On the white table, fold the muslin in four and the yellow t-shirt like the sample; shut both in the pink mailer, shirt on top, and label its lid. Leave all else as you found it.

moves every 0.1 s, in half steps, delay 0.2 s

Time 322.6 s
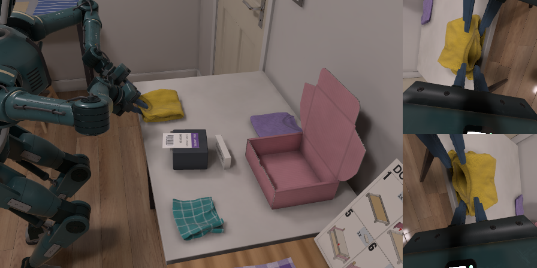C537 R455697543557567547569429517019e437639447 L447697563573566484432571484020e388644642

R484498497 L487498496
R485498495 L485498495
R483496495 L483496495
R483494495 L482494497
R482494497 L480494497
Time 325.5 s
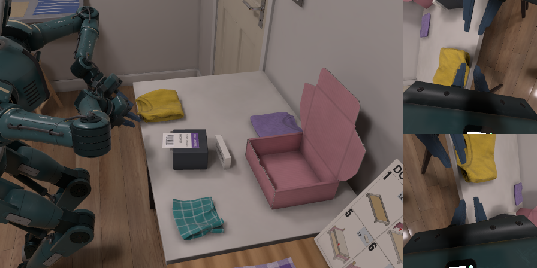C537 R452695516557567547569429517019e444638420 L444695537573566484432571484019e394644616

B500463500
B500462500
B500462500
B500461500
B500461500
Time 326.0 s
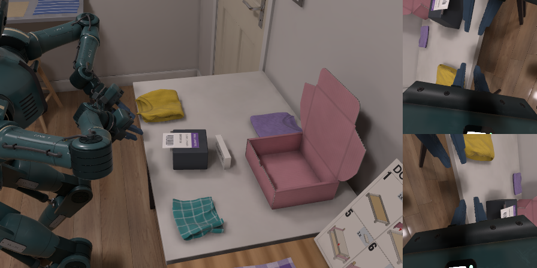C537 R457695497557567547569429517019e448638401 L448695518573566484432571484019e399644597

B500460500
B500459500
B500460500
B501460500
B501460500
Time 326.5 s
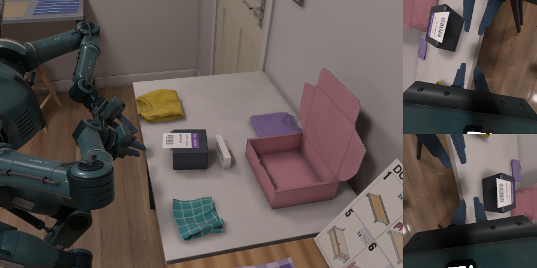C537 R462695477557567547569429517019e453638380 L453695497573566484432571484019e404644576

B500460500
B500460500
B500461500
B500462500
B500463500
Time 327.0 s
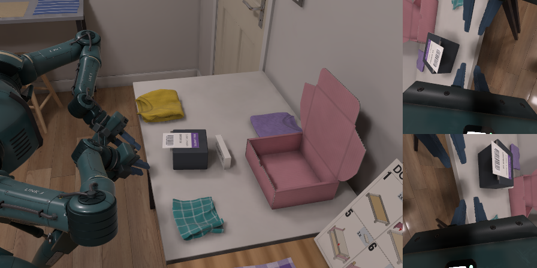C537 R466695458557567547569429517019e457638364 L458695478573566484432571484019e408644559

B500465500
B500466500
B500468500
B500469500
B500471500
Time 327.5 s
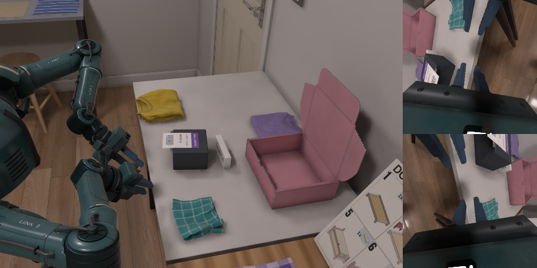C537 R471695439557567547569429517019e462638345 L462695459573566484432571484019e412644540

B500473500
B500476499
B500478500
B500480500
B500482500
